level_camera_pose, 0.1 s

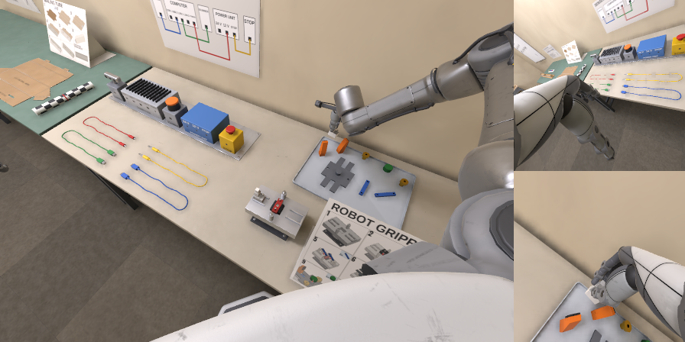R 311 615 664, 0 100 1, 44 -1 90, 5, tips 17 40 133, 26 59 134, 6 64 135, -11 45 61. L -506 354 204, 0 100 0, 30 0 -95, 104, tips 9 10 133, 25 -112 135, 6 -113 135, -11 -113 131. Base. Camera 726, 0 81 59, 100 0 0
R578654416500600501544499590005t500500500i500500500m500500500r500500500 L374588301500600500530500405104t500500500i500500500m500500500r500500500 B500500500

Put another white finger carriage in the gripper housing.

R573646407500600500523500597000t502530486i497488494m499481490r500501499
